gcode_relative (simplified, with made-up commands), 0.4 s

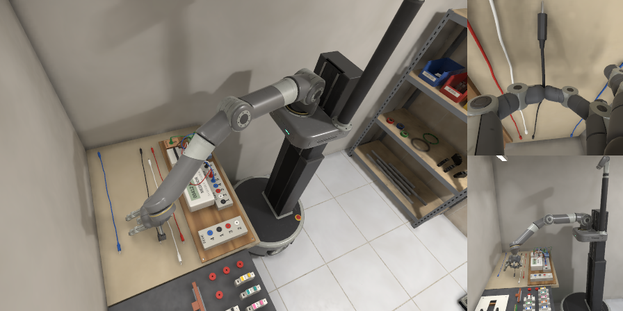R 780 137 915, 12 -34 -93, 99 0 12, 0, tips 0 -12 159, 30 94 177, 0 7 162, -30 94 177. Base. Camera 774 674 1952, -34 -55 -76, -91 41 11

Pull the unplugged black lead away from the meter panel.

G91 G1 X0.2 Y-19.8 Z-33.9 A0.0 B0.0 C0.0 S0.3
